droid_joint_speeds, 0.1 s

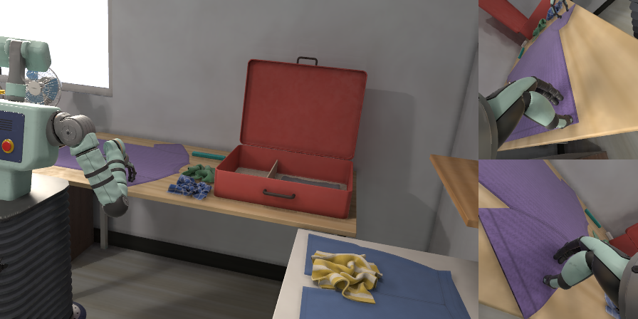R joints 7 29 -7 138 49 -116 74, 399 -262 13, 0 0 -100, 98 -18 0, 35, tips 13 15 105, 18 63 105, 4 63 105. L joints 32 59 -22 103 107 -79 -17, 480 252 14, 0 0 -100, -37 93 0, 32, tips 13 -17 104, 18 -61 106, 3 -61 105. Torso joints 188. Base. Camera -1260 -1137 748, 93 21 -31, 24 -97 8

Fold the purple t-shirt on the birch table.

[0.01, 0.00, 0.01, -0.02, 0.01, 0.01, -0.01, 0.88, 0.009, 0.095, -0.030, 0.000, -0.062, -0.020, 0.000, -0.039, -0.010, 0.01, -0.01, -0.01, 0.01, -0.02, 0.00, 0.02, 0.87, 0.010, -0.087, -0.026, -0.005, 0.056, -0.016, 0.005, 0.035, -0.010, 0.000, 0.000, 0.000, 0.00]
